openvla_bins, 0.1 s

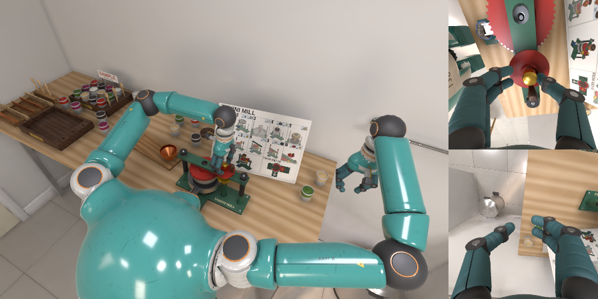R 390 117 763, -2 70 71, -95 -24 20, 27, tips 0 -23 146, 12 21 146, -12 22 147. L -3 63 937, -2 70 71, 63 -54 56, 36, tips 0 29 146, 12 -24 146, -12 -24 147. Base. Camera 926, 3 -70 -71

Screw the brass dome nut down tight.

128 128 128 128 128 128 55 128 128 128 128 128 128 128 128 128 132 127 129 128 125 125 59 128 128 128 128 128 128 128 128 128 128 128 128
